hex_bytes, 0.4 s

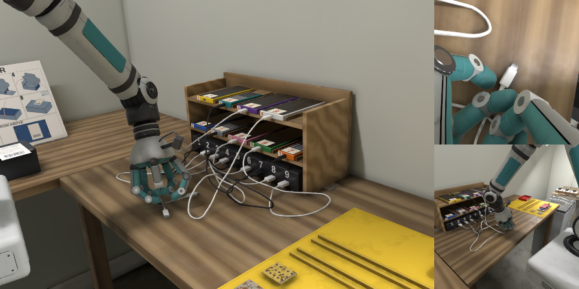R -155 439 847, 16 90 -41, -98 20 5, 20, tips 0 -30 133, -21 6 90, 7 8 130, 14 0 115, 10 -11 115. Base. Camera 459, -2 34 94, 100 7 0

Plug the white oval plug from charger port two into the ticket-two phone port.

80582A90E82B7EF797E44800800800800800800800800800800800800800800800800800800
